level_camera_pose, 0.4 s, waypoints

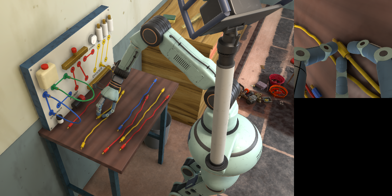R -232 1091 1006, -45 71 -55, 45 71 55, 18, tips 0 -18 146, 15 7 146, -16 6 146. Base. Camera 1948, 0 70 72, 100 -1 0
R442773501455571445545571555018t500500500i500500500m500500500 B500500500

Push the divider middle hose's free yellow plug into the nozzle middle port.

R443773502456571445544571555020i500502501m501505501
